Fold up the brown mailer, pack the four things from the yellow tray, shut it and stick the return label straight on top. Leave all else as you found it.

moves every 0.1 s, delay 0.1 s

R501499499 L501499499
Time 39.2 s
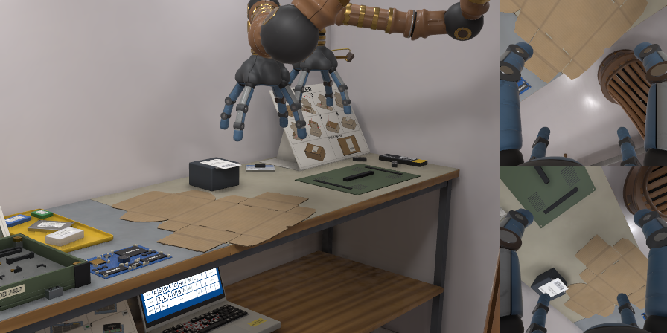C513 R553586814500600500448500415196t500390679i609500679m500609679r391500679e656521794 L513584712500600500552500585195t500610679i610500679m500390679r390500679e525521609

B500502499
B499508496
B498516491
L499500496 B496525486
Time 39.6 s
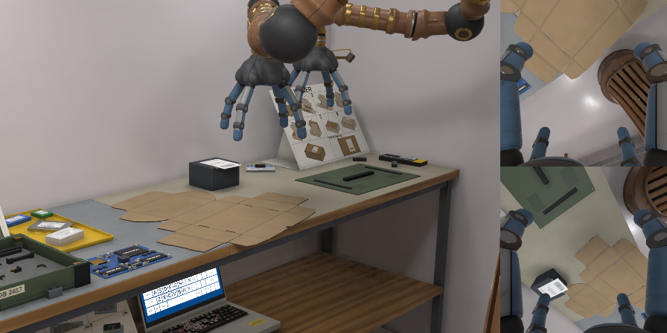C513 R554586813500600499447500415196t500390679i609500679m500609679r391500679e656521791 L513584712500600499553500585195t500610679i610500679m500390679r390500679e523521607

B495533482
B495540479
L500499497 B494546476
B494551472
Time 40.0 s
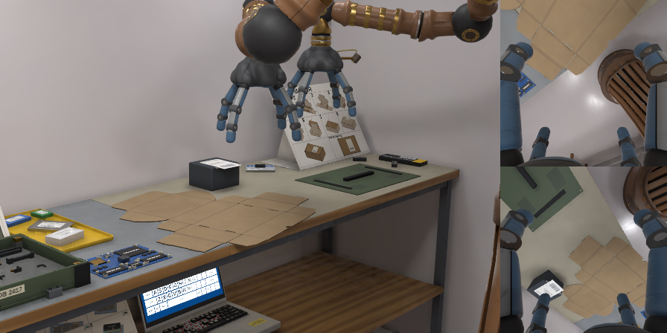C513 R556586804500600500442500418196t500390679i609500679m500609679r391500679e657521779 L510584705500600500558500582195t500610679i610500679m500390679r390500679e516521602

B493556469
B493560467
R500499498 B493563466
B493566464
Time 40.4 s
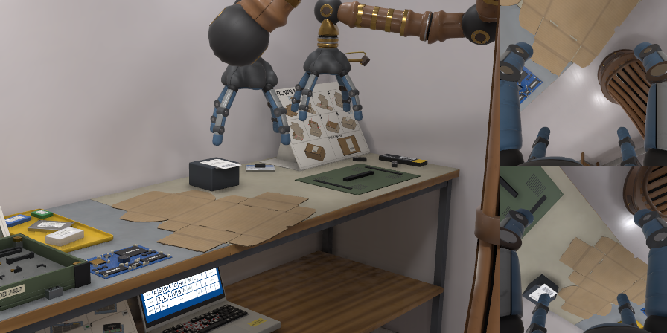C513 R560586790500600500435500424196t500390679i609500679m500609679r391500679e658521756 L504584696500600500565500576195t500610679i610500679m500390679r390500679e501521593

B492567464
B492567464
B492566464
B493564465
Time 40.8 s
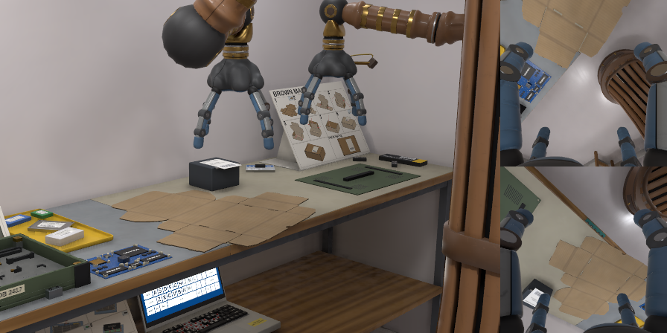C513 R562586769500600500426500433196t500390679i609500679m500609679r391500679e655521721 L495584683500600500574500567195t500610679i610500679m500390679r390500679e477521581

B493560467
B493556469
B493552472
B494547475
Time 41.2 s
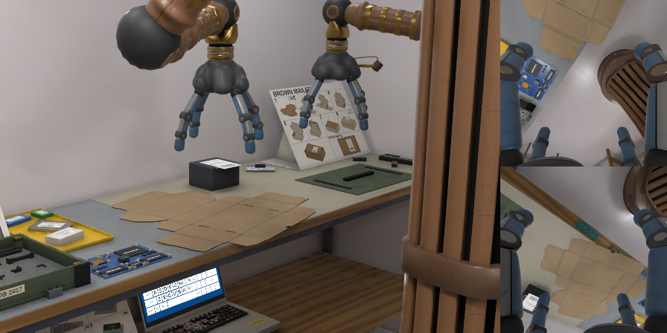C513 R562586756500600500420500440196t500390679i609500679m500609679r391500679e651521703 L488585676500600500580500560195t500610679i610500679m500390679r390500679e463521576

B495540478
B496532482
B497525486
B498517490
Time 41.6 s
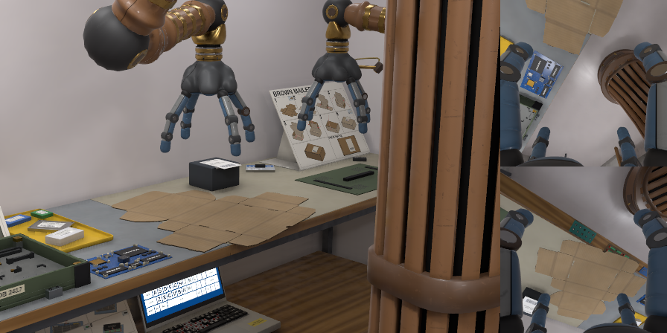C513 R561585746500600500417500445196t500390679i609500679m500609679r391500679e647521686 L482584671500600500583500555195t500610679i610500679m500390679r390500679e451521573

B499509495
hold
hold
hold
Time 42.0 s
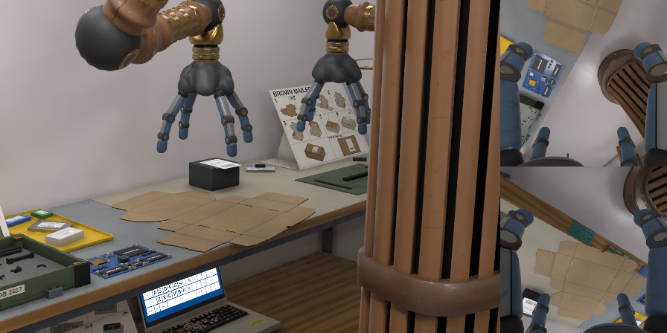C513 R561586744500600500416500446196t500390679i609500679m500609679r391500679e645521682 L481584670500600500584500554195t500610679i610500679m500390679r390500679e447521572

hold
hold
hold
Lt500493503i496500502m500504502r504500502
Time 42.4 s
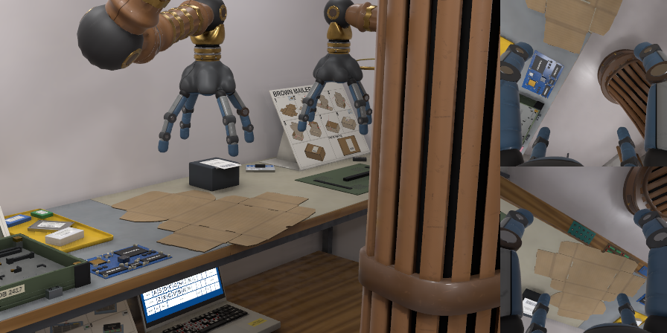C513 R562586744500600500416500446196t500390679i609500679m500609679r391500679e645521682 L482584670500600500584500554195t500610679i610500679m500390679r390500679e447521572

Lt500459512i478498508m500522508r522499509
Lt500421509i451497512m499549512r549498512
Lt500395490i437496509m499563509r563497509
Lt500402468i444496503m499556503r553497503
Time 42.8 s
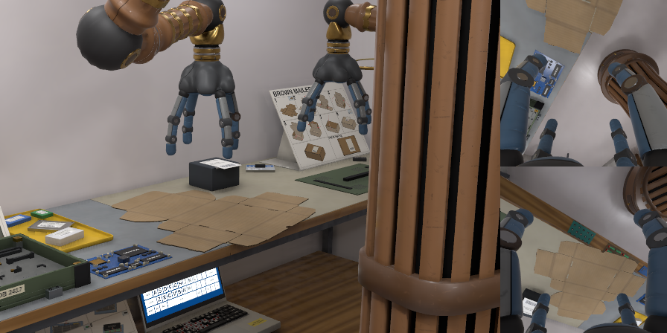C513 R562586744500600500416500446196t500390679i609500679m500609679r391500679e645521682 L482584670500600500584500554109t500550691i579498689m500421689r421499689e447521572

Lt500441471i468498499m500532499
Lt500476484i488499499m500512499r513499499
Lt500497497i496500499m500503499r505500499
Lt500507506i485502489m500514489r515501489
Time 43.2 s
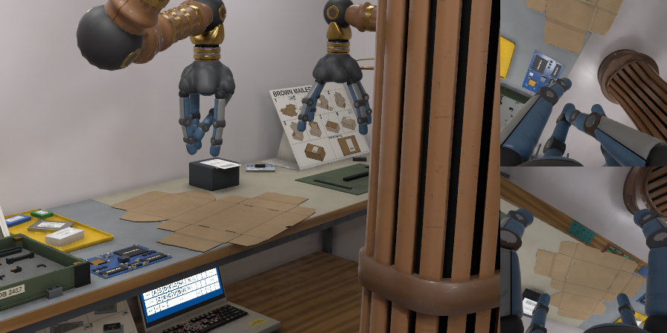C513 R562586744500600500416500446196t500390679i609500679m500609679r391500679e645521682 L482584670500600500584500554000t500473661i537495690m499463690r462496690e447521572

Lt500512509i491504471m501509471r509503470
Lt500516511i501504451m501504452r504503451
Lt500522514i510503458m501495452r489502455
Lt500528517m501502466r488501473
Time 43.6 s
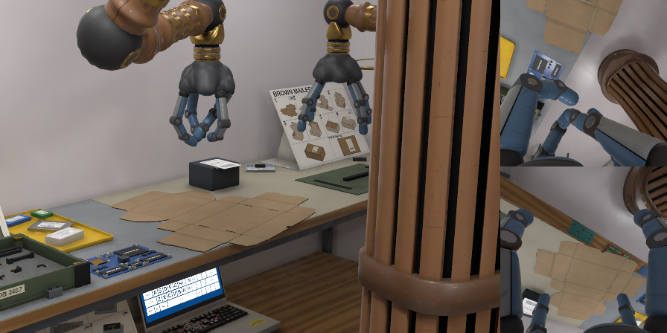C513 R562586744500600500416500446196t500390679i609500679m500609679r391500679e645521682 L482584670500600500584500554000t500470658i525499650m499460666r477499650e447521572

Lt500519511i506501493m500502479
Lt500506502i504500496m500498494r496500497
Lt500501501i502500496m500499496r498500499
Rt500507503i497500502m500497502r503500502
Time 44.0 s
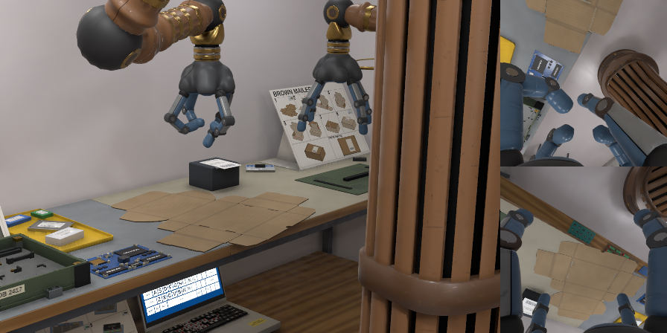C513 R562586744500600500416500446196t500390679i609500679m500609679r391500679e645521682 L482584670500600500584500554014t500500678i533500634m500466633r466500632e447521572

Rt500540512i482501507m500482507r518501507
Rt500579509i455503512m499455512r545502512
Rt500605490i430505508m499430508r570503508
Rt500598468i447504505m499447505r553503505
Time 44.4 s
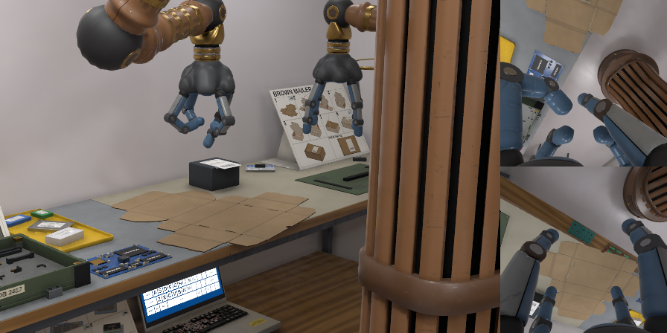C513 R562586744500600500416500446081t500469689i569503691m499569691r431502691e645521682 L482584670500600500584500554014t500500679i534500632m500466632r465500632e447521572

Rt500559471i470502500m500470500r530502500
Rt500524484m500491500
Rt500507495i490500498m500490498r510500498
Rt500504497
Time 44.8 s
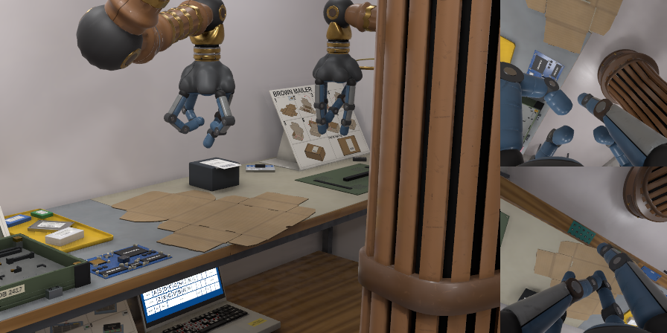C513 R562586744500600500416500446000t500527661i540505691m499540691r460504691e645521682 L482584670500600500584500554014t500500679i534500632m500466632r465500632e447521572

Rm500494499
Rt500502498r503500500 L499499499500502500500
L498499501501504501500
Rm500495499 L496499503501507502500
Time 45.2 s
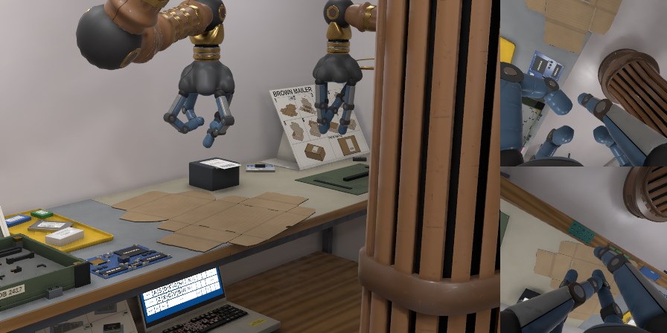C513 R562586744500600500416500446000t500528661i533505689m499537691r467504690e645521682 L481584670500600500585500552014t500500679i534500632m500466632r465500632e447521572

L494499505501510502500
L493498507501512502500
Rt500502498m500496499 L492497509502514503500
L490497510502517504500e493490509
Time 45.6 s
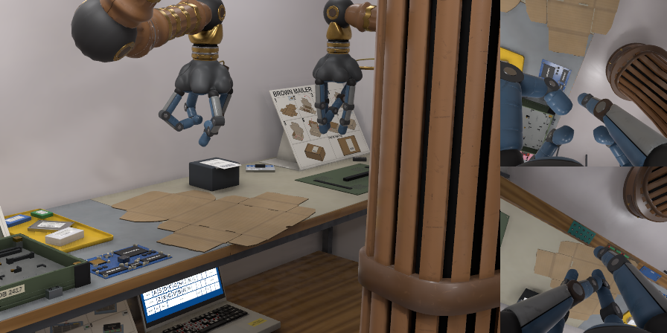C513 R562586744500600500416500446000t500528661i533505689m499536691r468504690e645521682 L479584674496600502592503538014t500500679i534500632m500466632r465500632e445518574

L488497511502520504500e493489510
Rm500497499 L487495513502522505500e492486512
L487494515502523506500e491484514
Rt500501498m500498499 L486494516501524507500e491483515
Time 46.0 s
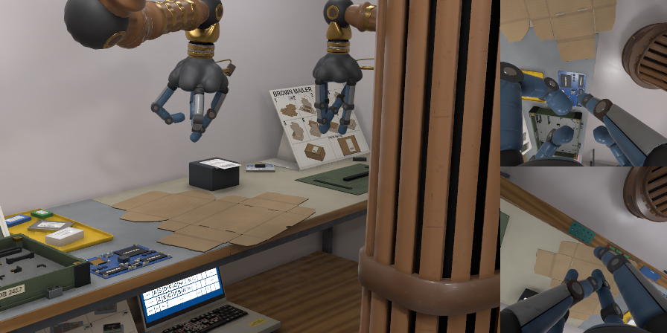C513 R562586744500600500416500446000t500528661i533505689m499536690r468504690e645521682 L473582680490599506599509508014t500500679i534500632m500466632r465500632e441513578

Rm500499500 L485493517501525507500e491482515
Rt500500499 L486491519501526507500e491481515
Rt500501499m500499500 L485489519500526508500e492481515
L486489519500526509500e493481516
